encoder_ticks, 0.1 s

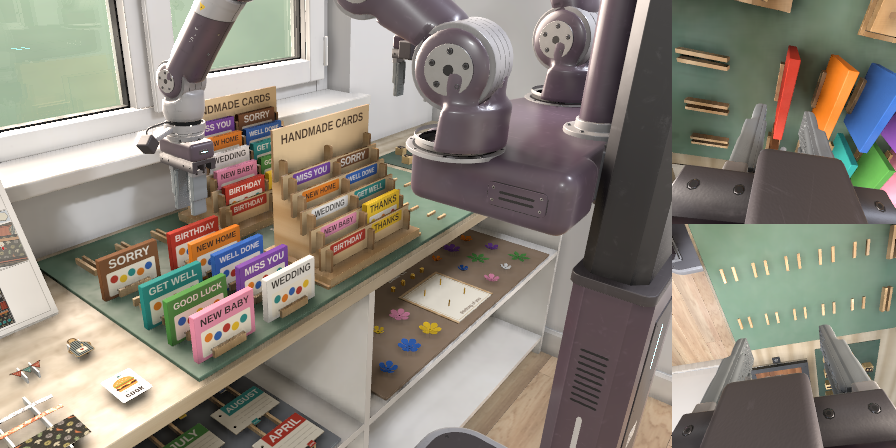R joints 9 15 19 108 0 37 -100, 411 -243 1020, 0 0 -100, 100 1 0, 70. L joints 11 53 12 78 -3 37 -98, 529 289 884, 0 3 -100, -100 -1 0, 36. Torso joints 749. Base. Camera -298 857 1289, 59 -69 -42, -76 -65 1
2151,2220,2265,3278,2053,2473,913,70,2175,2652,2184,2935,2012,2464,930,36,749,0,0,2048

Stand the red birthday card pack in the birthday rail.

2151,2220,2265,3278,2053,2474,914,70,2175,2687,2192,2914,2010,2442,932,36,749,0,0,2048
